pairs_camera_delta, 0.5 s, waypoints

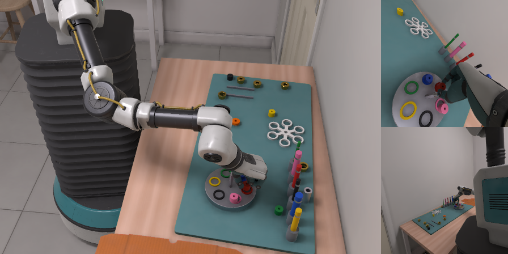R 154 154 1157, 0 72 69, 97 -18 19, 7, tips 16 31 125, 15 61 125, 7 45 63, -10 42 56, -22 42 51. Base. Camera 970, 0 -72 -69

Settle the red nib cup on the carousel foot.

position x=+3 y=+5 z=+1 rotation rx=+0.1 ry=-0.4 rz=-0.3 grip=-7 thumb thumb_x=+2 thumb_y=+15 thumb_z=-4 index index_x=+2 index_y=-14 index_z=-5 middle middle_x=+0 middle_y=+0 middle_z=+0 ring ring_x=+0 ring_y=+0 ring_z=+0 little little_x=+0 little_y=+0 little_z=+0 | base forward=+0 left=+0 turn_left=+0.0
